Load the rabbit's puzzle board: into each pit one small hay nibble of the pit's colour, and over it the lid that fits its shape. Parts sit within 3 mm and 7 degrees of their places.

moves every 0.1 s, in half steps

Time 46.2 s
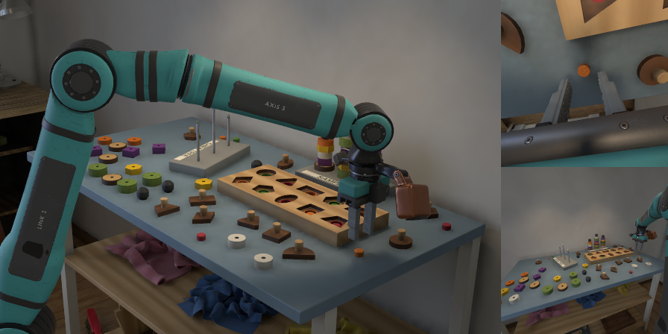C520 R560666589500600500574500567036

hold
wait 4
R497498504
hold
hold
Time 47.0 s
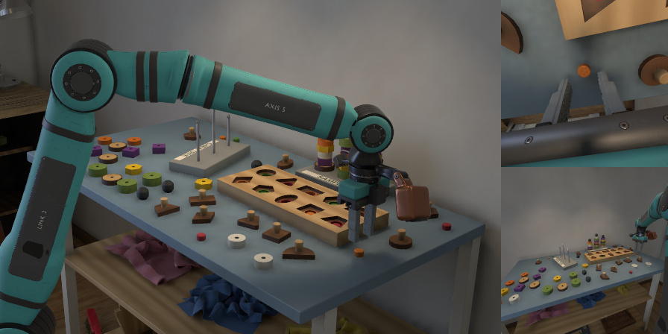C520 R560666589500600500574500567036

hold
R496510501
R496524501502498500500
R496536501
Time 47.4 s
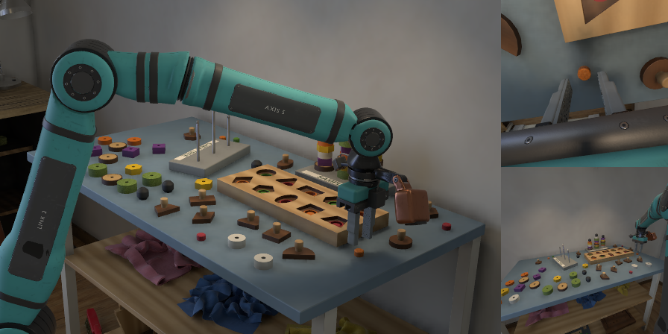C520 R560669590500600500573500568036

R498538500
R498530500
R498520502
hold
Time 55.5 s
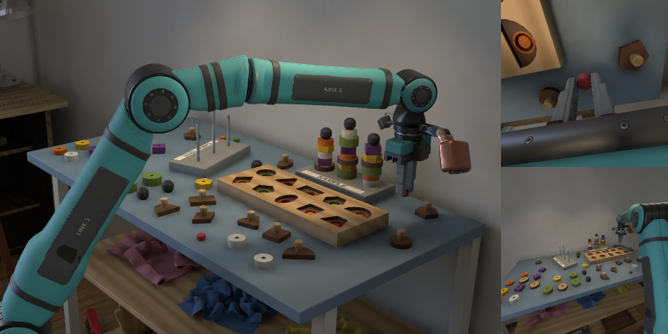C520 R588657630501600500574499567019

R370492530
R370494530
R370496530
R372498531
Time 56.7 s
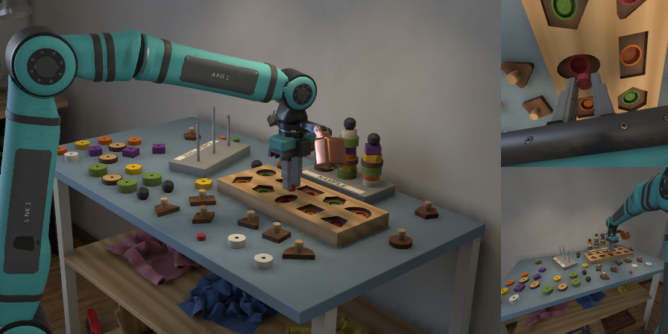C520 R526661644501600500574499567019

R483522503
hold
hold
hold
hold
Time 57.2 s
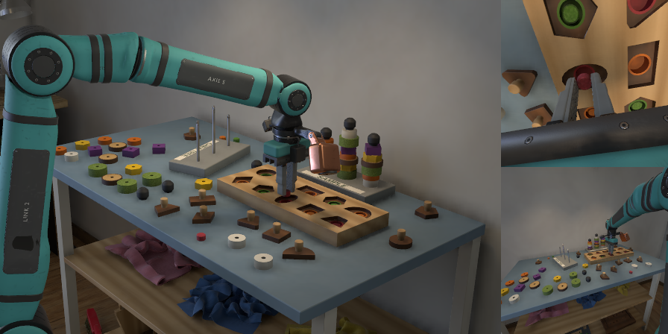C520 R524664645501600500574499567019

hold
R500498498
hold
hold
R498498498
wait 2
R498504498500500502500
R498510498
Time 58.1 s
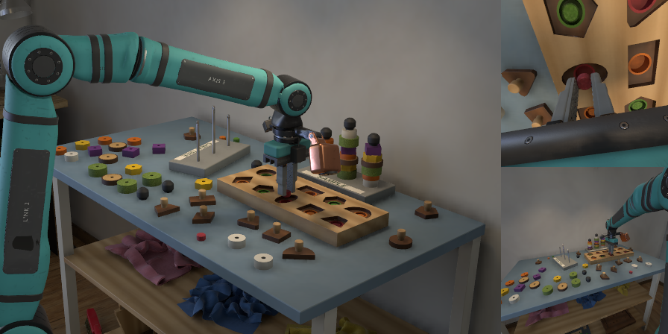C520 R524664644501600500574500567019

R498518500
R498520500
R498520500
R500514498
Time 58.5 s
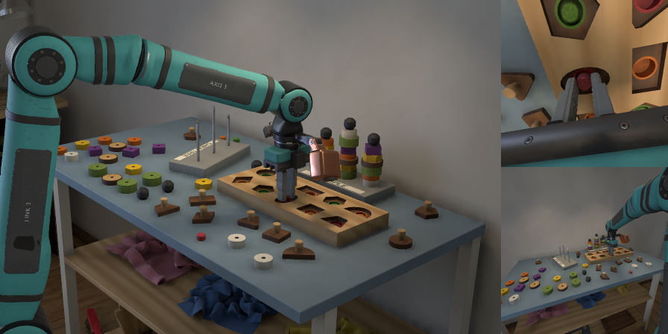C520 R524668644500600500574500567019

R500508498
R498504500500500500510
R498502500500500500504
hold
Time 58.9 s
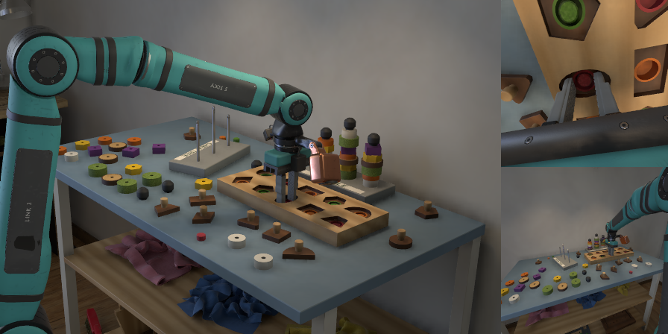C520 R524670644500600500574500567023

hold
R498494498
R496478497
R491462493
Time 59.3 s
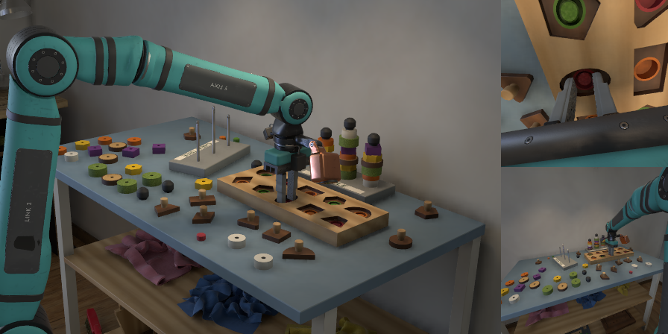C520 R524668644500600500574500567023

R476446482
R461440468500500500513
R435448449
R415460434
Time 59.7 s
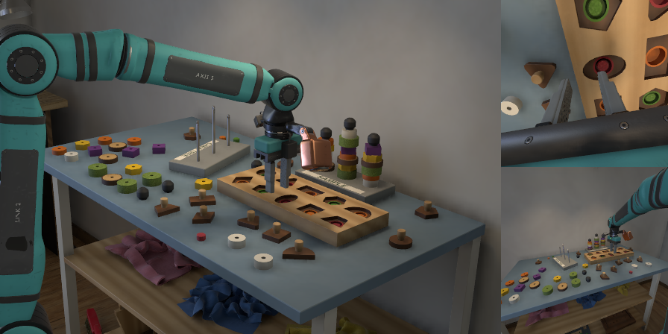C520 R517659638500600500574500567036

R403478424
R399490421
R397500421
R395506421
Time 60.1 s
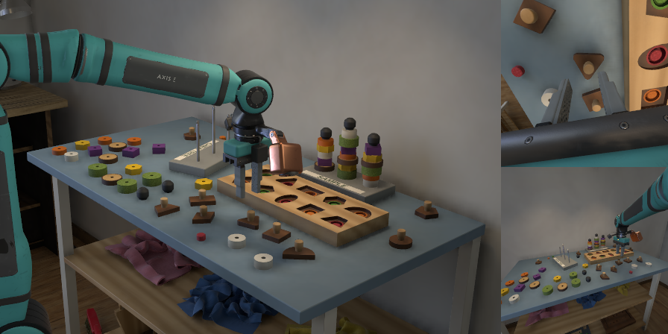C520 R499658624500600500574500567036

R395510423
R399516423
R406524431
R418530441
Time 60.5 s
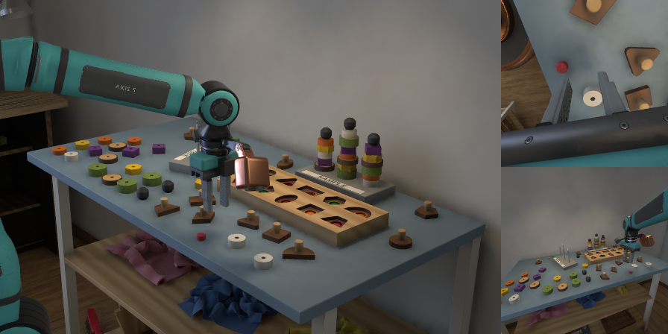C520 R483661611500600500574500567036

R440532458
R464530474
R483520489
hold
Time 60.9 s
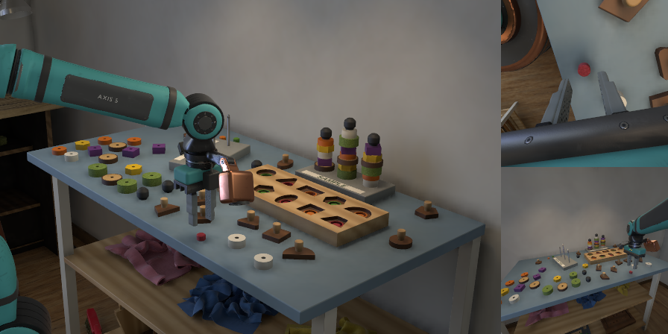C520 R476666607500600500574500567036

hold
R498498500
hold
R498500500
R498512500
R496524499502500498500
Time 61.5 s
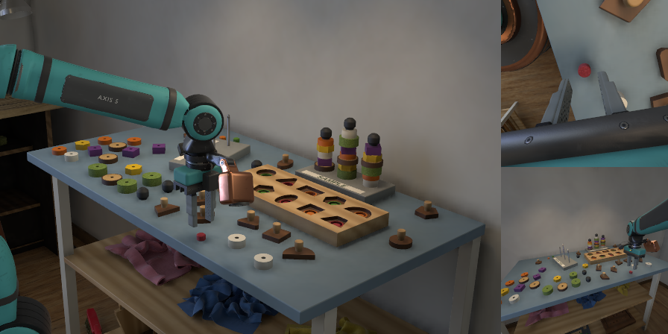C520 R476667607500600500574500567036

R496536499
R496538499
R498532500
R500520500
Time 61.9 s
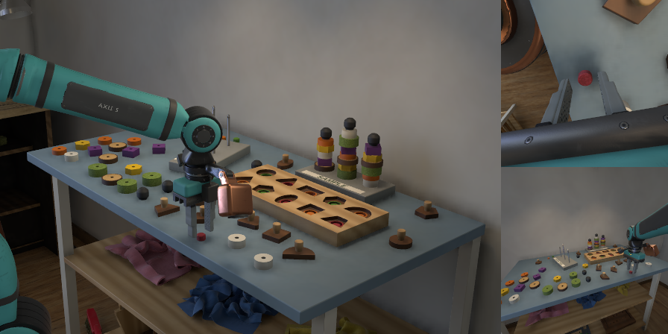C520 R476673607500600501574499567036

R498510500
hold
hold
R498498500500500500480
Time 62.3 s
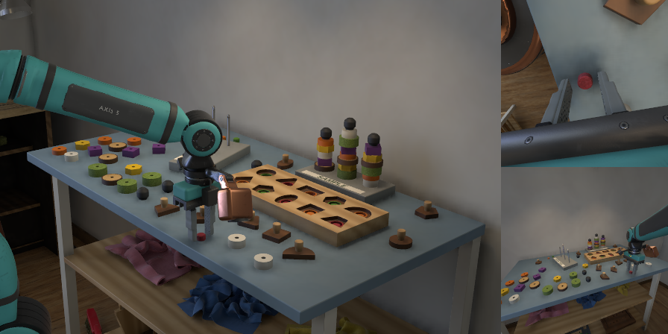C520 R476675607500600501574499567036

hold
hold
hold
R500494500
R500480502
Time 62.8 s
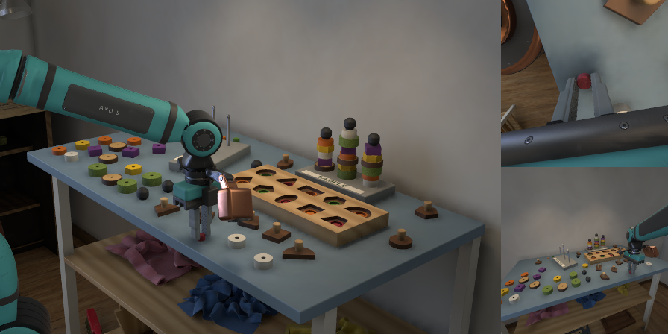C520 R476675607500600501574499567019

R503460507
R515436519
R531420535
R550422558
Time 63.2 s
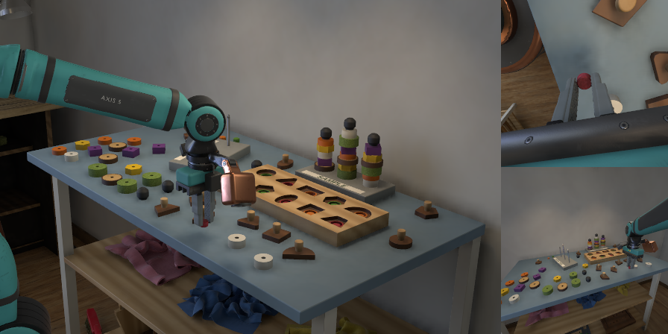C520 R479666610500600501574499567019

R563434579
R573454592
R576468599
R577480603
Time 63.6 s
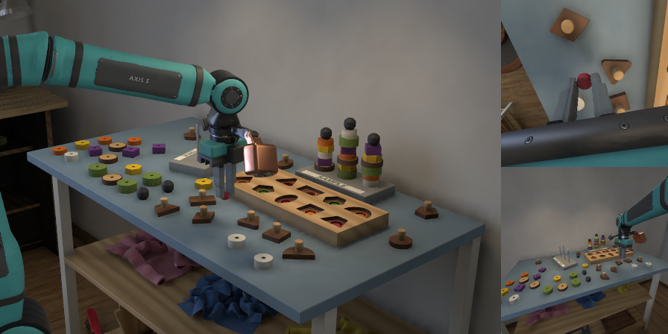C520 R491656625500600500574500568019

R577488603
R579494605
R579498603
R579502603
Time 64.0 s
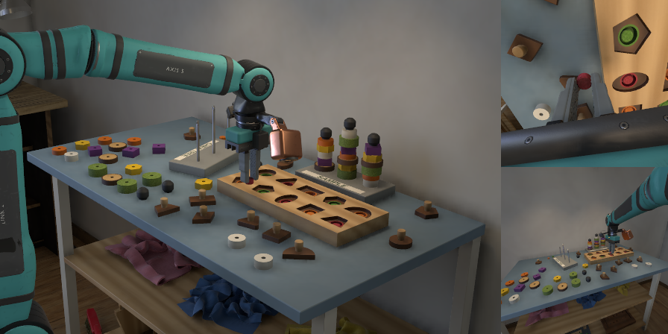C520 R504655643500600500574500567019

R577506603
R577510603
R577516601
R571522590
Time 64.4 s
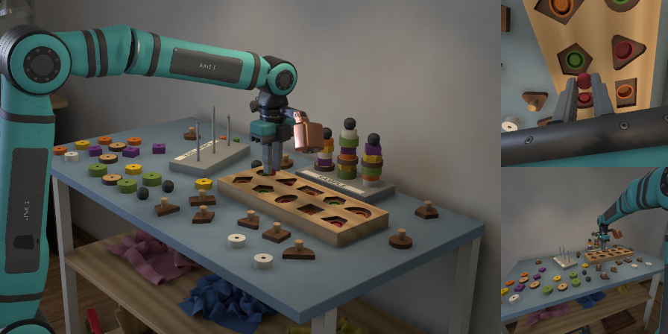C520 R518657661500600500574500567019

R559530576
R539532551
R522532528
R509522509
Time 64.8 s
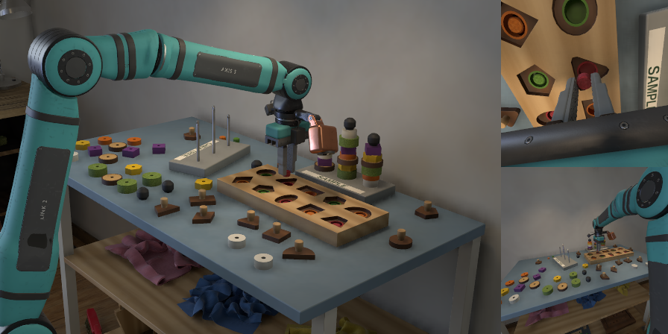C520 R526663672500600500574500568019

hold
hold
hold
hold
R498504498
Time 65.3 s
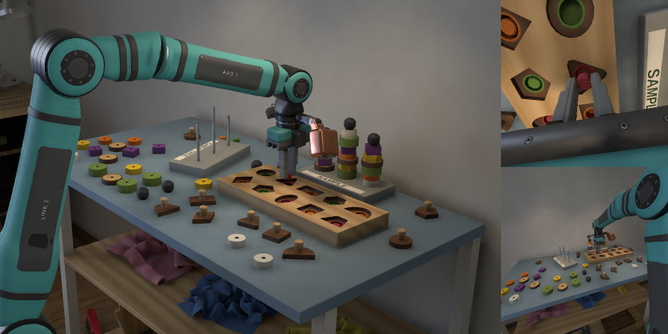C520 R527664673500600501574500567019

R498510498
R498514498498498500500
R500512498
R500508500
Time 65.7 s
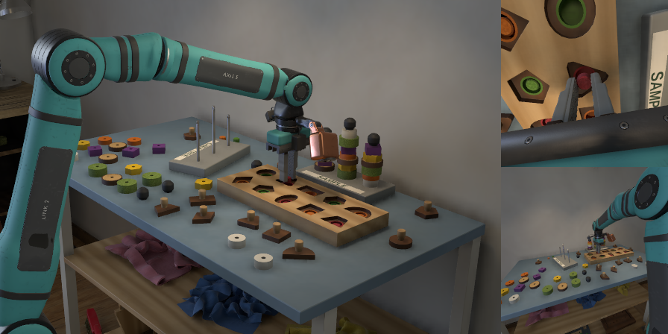C520 R527667672500600500573500568019

R498504498500500500508
R498500498
hold
hold
R498494500
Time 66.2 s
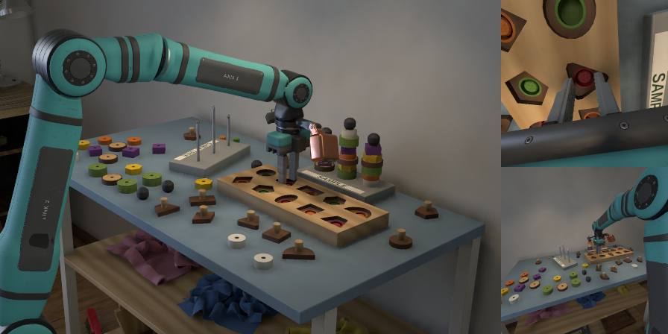C520 R527667672500600500573500568027

R498480502
R495462509
R489446529
R481442554500500500509
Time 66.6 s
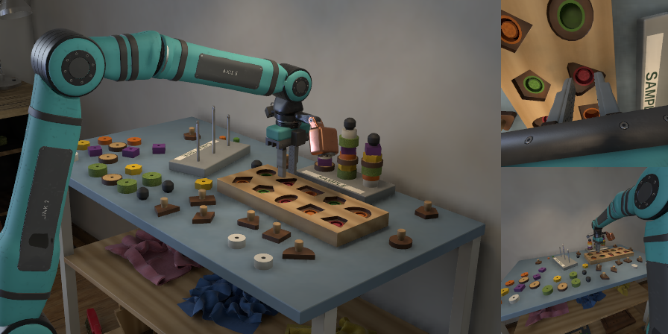C520 R526662674500600500573500568027

R475452583
R469464607
R467476620
R466484624
